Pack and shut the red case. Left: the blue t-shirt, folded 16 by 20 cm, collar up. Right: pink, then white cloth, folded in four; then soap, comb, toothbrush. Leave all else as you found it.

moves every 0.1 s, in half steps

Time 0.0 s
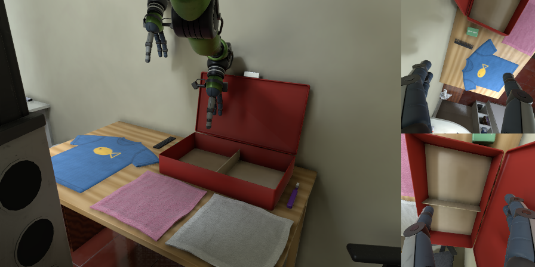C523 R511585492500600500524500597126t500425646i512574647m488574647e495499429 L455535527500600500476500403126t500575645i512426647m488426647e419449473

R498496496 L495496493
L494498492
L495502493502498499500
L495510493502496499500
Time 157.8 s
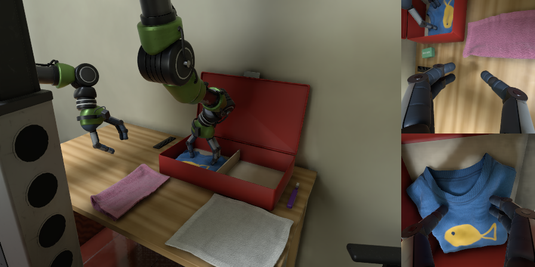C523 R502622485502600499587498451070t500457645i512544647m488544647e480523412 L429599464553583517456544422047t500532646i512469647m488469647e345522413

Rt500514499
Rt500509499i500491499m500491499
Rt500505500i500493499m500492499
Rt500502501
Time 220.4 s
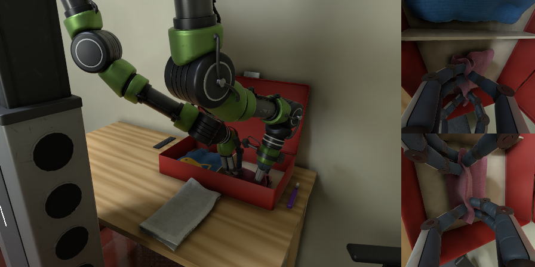C523 R549616444499589545546460579004t500491642i512510645m488512645e499525379 L532616454537591517547466581001t500507642i512489646m488491645e432521436

hold
hold
R497496499502500499500 L497496503502500499500i500517492m500515493
R498492501504500498500 L497490503
R498482501506500498500 L498480505506500498500
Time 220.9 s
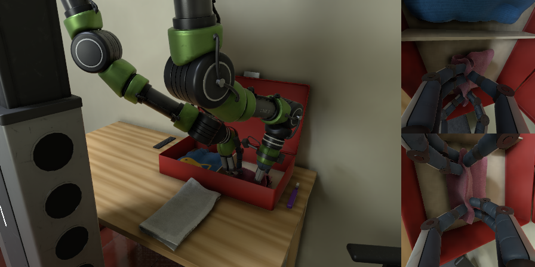C523 R549616444500589546546459579004t500491642i512510645m488512645e498525378 L532615454537591517547465581000t500507642i512489646m488491645e432521436

R499474503508500494500 L499472507507500497500
R500466504510500494500 L499466509508500494500
R501462508513500490500 L500462511510500494500
R502460510514500492500 L502458514512500493500
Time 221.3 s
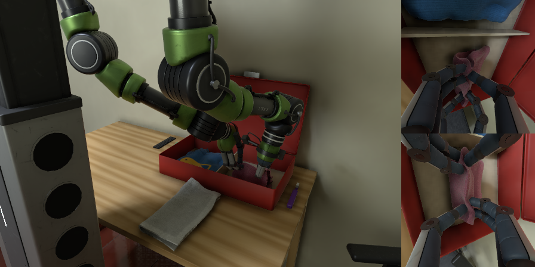C523 R549611445502586551545454577004t500491642i512510645m488513645e495526376 L532611455540589521546461579001t500508642i512489646m488491645e429522436

R505460511516500491500 L504458516512500493500
R505462513514500492500 L505460517512500493500
R506462515513500490500 L506462519512498493500t500483491
R510460518513500490500 L509460522512498493500
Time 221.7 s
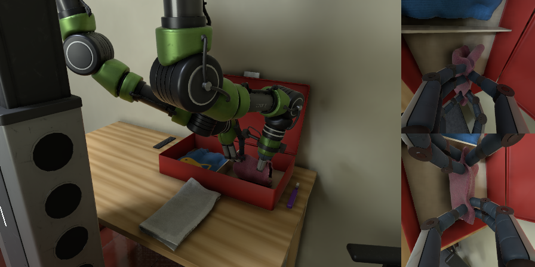C523 R551605447506582557542446573004t500491642i512511645m488513645e492526373 L533604457543586527545454577001t500508642i512489646m488491645e426523437

R510460520515500489500 L510460524512500493500
R512460523516500491500 L511460528511500495500
R513460527516500491500 L512462530511500495500
R515460531514500492500 L514464533510500494500
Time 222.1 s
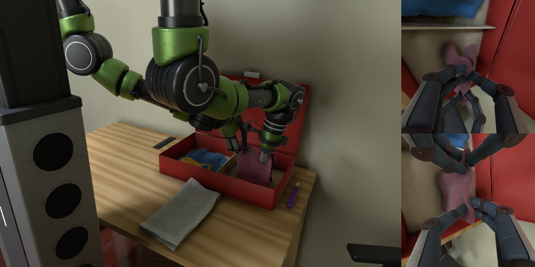C523 R553599451510577563540439568003t500491642i512511645m488513645e491526372 L536598461546583532543448574001t500508642i512489646m488491645e425523437

R516464532514500492500 L515468535512500493500
R518468534514500492500 L515474537512500493500
R518476534514500492500 L517482536512500493500
R518484534512500493500 L517490536510500494500
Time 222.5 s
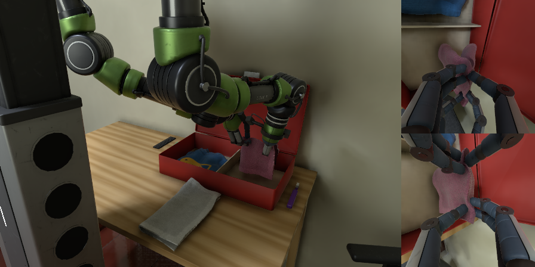C523 R556594456513571569537432564003t500491642i512511646m488513645e492526373 L539593466549579537541442570001t500508642i512489646m488491645e426523438

R519492535510500494500 L517496536508498494500
R519498535510500494500 L516500539509498496500
R520500537508500494500 L517502541509500496500
R521502539508500494500 L519504542509500496500
